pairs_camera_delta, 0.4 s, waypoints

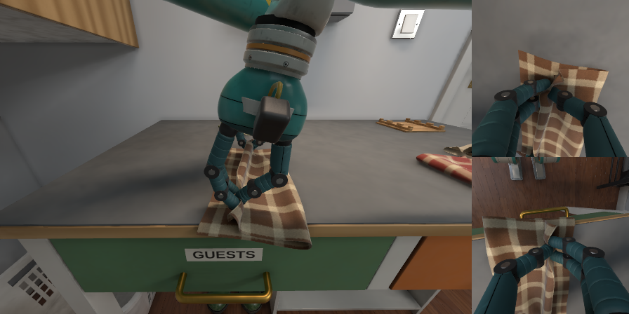R 4 49 221, -21 88 42, -98 -20 -6, 0, tips 0 -4 142, 12 5 145, -12 6 145. L 33 -27 384, -21 88 42, 98 20 7, 0, tips 0 4 142, 12 -8 145, -12 -5 144. Base. Head 0 25. Camera 343, 0 -91 -42

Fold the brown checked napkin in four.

R: position x=+0 y=+6 z=+3 rotation rx=+0.3 ry=-3.8 rz=+8.2 thumb thumb_x=+0 thumb_y=+16 thumb_z=-9 index index_x=+0 index_y=-14 index_z=-6 middle middle_x=+0 middle_y=-14 middle_z=-7 | L: position x=-1 y=+6 z=+4 rotation rx=+0.0 ry=-4.0 rz=+8.6 thumb thumb_x=+0 thumb_y=-16 thumb_z=-9 index index_x=+0 index_y=+16 index_z=-7 middle middle_x=+0 middle_y=+14 middle_z=-7
